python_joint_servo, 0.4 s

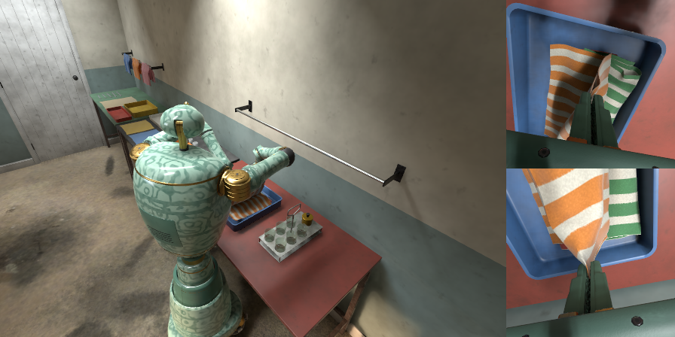R joints 96 22 -117 79 -113 75 -117, 546 -146 149, 12 -6 -99, 43 91 0, 3. L joints 113 -7 -129 111 -110 54 78, 328 -37 155, 12 -5 -99, 42 91 1, 3. Torso joints 398. Base. Camera -656 -632 1084, 76 35 -55, 43 -90 2
right.servo_j([1.679, 0.377, -2.037, 1.380, -1.967, 1.316, -2.038])
right.gripper.move(0.003)
left.servo_j([1.972, -0.123, -2.244, 1.943, -1.912, 0.940, 1.356])
left.gripper.move(0.003)
torso.move(0.398)
base.move(0.000, 0.000, 0.000)

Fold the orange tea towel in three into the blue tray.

right.servo_j([1.666, 0.440, -2.056, 1.436, -1.994, 1.281, -2.019])
right.gripper.move(0.000)
left.servo_j([1.891, -0.174, -2.208, 1.880, -1.967, 1.008, 1.364])
left.gripper.move(0.000)
